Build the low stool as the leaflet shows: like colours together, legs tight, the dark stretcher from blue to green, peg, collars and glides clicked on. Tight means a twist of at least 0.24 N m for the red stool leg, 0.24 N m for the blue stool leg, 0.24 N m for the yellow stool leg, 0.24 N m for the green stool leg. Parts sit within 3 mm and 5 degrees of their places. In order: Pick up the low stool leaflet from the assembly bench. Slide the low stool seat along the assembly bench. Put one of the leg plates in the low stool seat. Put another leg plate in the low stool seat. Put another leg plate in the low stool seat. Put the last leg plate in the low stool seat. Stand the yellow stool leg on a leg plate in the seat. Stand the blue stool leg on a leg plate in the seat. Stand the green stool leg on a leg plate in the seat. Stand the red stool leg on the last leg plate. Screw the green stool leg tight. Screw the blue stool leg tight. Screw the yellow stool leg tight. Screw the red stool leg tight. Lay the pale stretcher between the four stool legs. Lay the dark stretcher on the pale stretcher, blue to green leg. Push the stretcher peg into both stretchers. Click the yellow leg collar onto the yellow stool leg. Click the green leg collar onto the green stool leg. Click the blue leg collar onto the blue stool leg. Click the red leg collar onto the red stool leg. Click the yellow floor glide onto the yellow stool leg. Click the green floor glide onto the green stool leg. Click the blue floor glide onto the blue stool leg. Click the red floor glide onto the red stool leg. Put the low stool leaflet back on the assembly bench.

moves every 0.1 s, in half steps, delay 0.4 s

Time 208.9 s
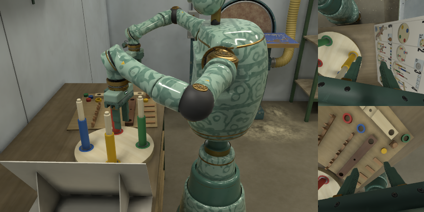C527 R472644635500600499554501584060e531574674 L472622457500600500462500408044e525582412

R531548618501492499500
R531548618501492501500
R530546616501492501500
R527544611503494500500
R522538594503494500500
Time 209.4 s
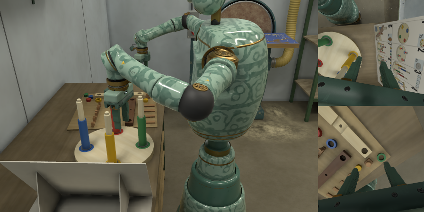C527 R480658668500600499547501588060e549583681 L472622457500600499462500408044e525582412

R515524567
R508512537501498501500 L501500499
R503504514
hold
hold
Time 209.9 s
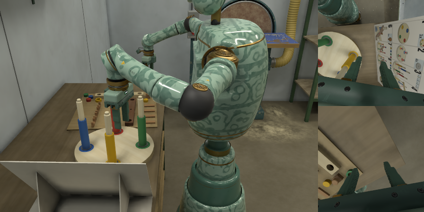C527 R488671698501600499540501591060e553587682 L472622457500600499462499408044e525582412

hold
B500500501
B500499509
B500498523
B500497538
B499495551
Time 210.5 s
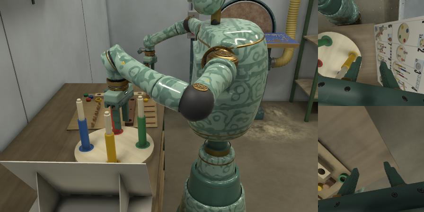C527 R489672703500600500540500592060e552588682 L472622457500600499462499408044e525582412

B499494561
B499494567
B499494568
B500494565
B500495559
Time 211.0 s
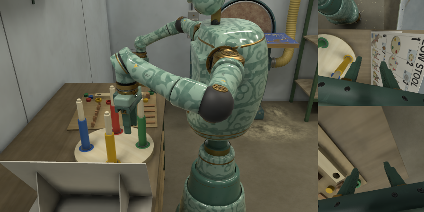C527 R472672694500600500529500596060e537588680 L482623448500600499472499404044e540582409

B499496547
B499497532
B500498517
hold
hold
